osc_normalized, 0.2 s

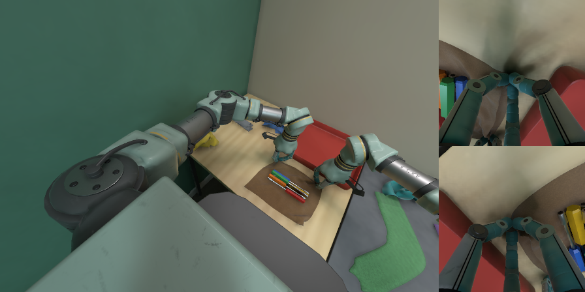R 560 -103 17, -1 0 -100, -45 89 0, 3, tips 0 -7 148, 7 5 148, -11 6 145. L 569 92 15, 0 1 -100, 72 69 1, 1, tips 0 3 147, 5 -8 146, -12 -5 145. Base. Camera 86 49 591, 49 41 -77, 64 -77 0

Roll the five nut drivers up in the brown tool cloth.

[-0.005, 0.001, 0.006, 0.000, 0.000, 0.000, 1.00, 0.000, 0.000, 0.000, 0.000, 0.000, 0.000, 0.000, 0.000, 0.000, -0.004, -0.001, 0.010, 0.000, 0.000, 0.000, 1.00, 0.000, 0.000, 0.000, 0.000, 0.000, 0.000, 0.000, 0.000, 0.000, 0.000, 0.000, 0.000]
